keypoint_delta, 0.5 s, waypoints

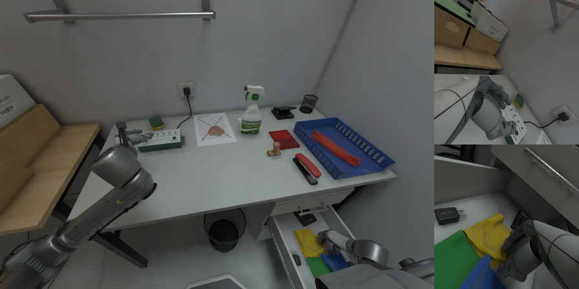R 558 946 236, 4 100 -9, -38 10 92, 27, tips 15 29 134, 25 73 135, 6 73 135, -11 73 131. L -266 369 450, 34 36 87, 94 -21 -28, 34, tips 14 -25 134, 25 -75 135, 6 -76 135, -11 -77 131. Base. Head -11 43. Camera 1296, 0 68 73, 100 0 0

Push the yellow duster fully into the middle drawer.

R498516500t500501499i500500501m500500500r500500500 L500500500504499499496501501t499501500 B500500500
